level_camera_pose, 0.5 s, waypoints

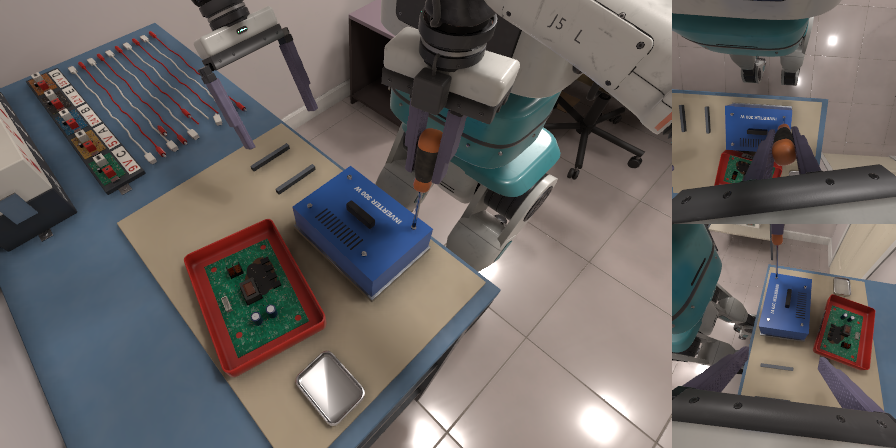R -120 442 527, 33 87 -37, -74 0 -67, 127. L 104 386 360, 0 100 0, 81 0 -59, 29. Base. Camera 614, -4 82 57, 100 5 0
R470610382533587463426500433127 L526597340500600500581500441029 B500500500

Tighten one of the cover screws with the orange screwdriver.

R470611382534587463426500433127 L526597340500600500487500401000
